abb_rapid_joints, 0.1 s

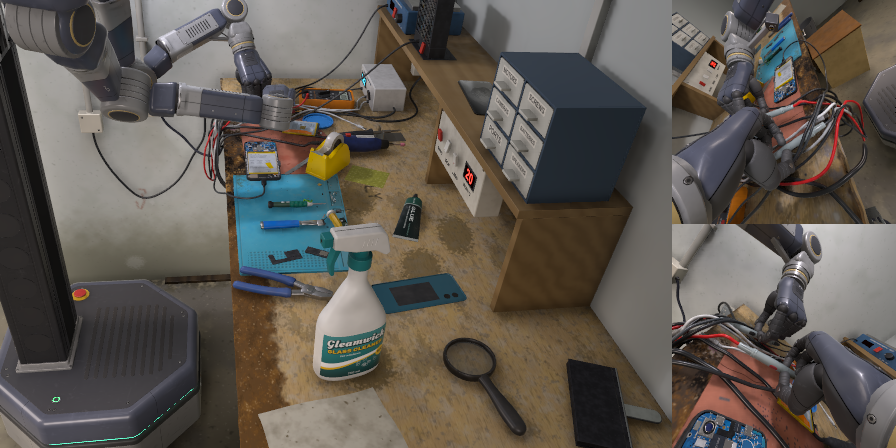R joints -67 45 78 65 27 -77 -103, 463 193 40, 15 52 -84, 2 85 53, 0, tips 17 38 104, 19 57 108, 7 45 62, -10 43 56, -22 42 51. L joints 39 15 -10 95 46 -108 -89, 408 261 33, 10 -4 -99, -28 96 -7, 0, tips 19 -35 110, 19 -56 107, 6 -45 62, -10 -43 55, -22 -42 51. Torso joints 549. Base. Camera 326 -1208 754, 18 79 -59, 98 -16 8
T_ROB_R: MoveAbsJ [-66.8,44.5,78.2,65.3,27.0,-76.9,-103.2], vmax, fine, tool0;
T_ROB_R: g_MoveTo 0.0;
T_ROB_R: Set_thumb [17.2,37.9,104.2];
T_ROB_R: Set_index [18.6,57.3,107.9];
T_ROB_R: Set_middle [6.8,44.8,62.5];
T_ROB_R: Set_ring [-10.0,43.1,55.6];
T_ROB_R: Set_little [-21.9,41.7,51.0];
T_ROB_L: MoveAbsJ [39.2,15.2,-10.1,94.5,46.3,-108.4,-89.1], vmax, fine, tool0;
T_ROB_L: g_MoveTo 0.5;
T_ROB_L: Set_thumb [18.9,-35.2,109.8];
T_ROB_L: Set_index [18.7,-56.0,106.8];
T_ROB_L: Set_middle [6.3,-45.3,61.9];
T_ROB_L: Set_ring [-10.4,-43.1,55.2];
T_ROB_L: Set_little [-22.2,-42.0,50.6];
Set_torso [549.2];
Set_base [0.0,0.0,0.0];

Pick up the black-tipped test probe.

T_ROB_R: MoveAbsJ [-64.7,46.3,76.8,67.6,24.5,-83.5,-98.0], vmax, fine, tool0;
T_ROB_R: Set_thumb [21.8,61.5,87.8];
T_ROB_R: Set_index [24.7,31.5,87.6];
T_ROB_R: Set_middle [6.8,44.8,62.4];
T_ROB_R: Set_ring [-10.1,43.4,55.3];
T_ROB_R: Set_little [-21.5,41.8,51.1];
T_ROB_L: MoveAbsJ [39.7,18.2,-9.5,92.0,49.6,-112.8,-89.5], vmax, fine, tool0;
T_ROB_L: g_MoveTo 0.0;
T_ROB_L: Set_thumb [20.3,-56.4,94.5];
T_ROB_L: Set_index [22.2,-40.4,98.1];
T_ROB_L: Set_middle [6.3,-45.7,60.9];
T_ROB_L: Set_ring [-10.5,-43.7,54.2];
T_ROB_L: Set_little [-22.0,-42.4,49.6];
Set_base [0.1,0.0,0.0];
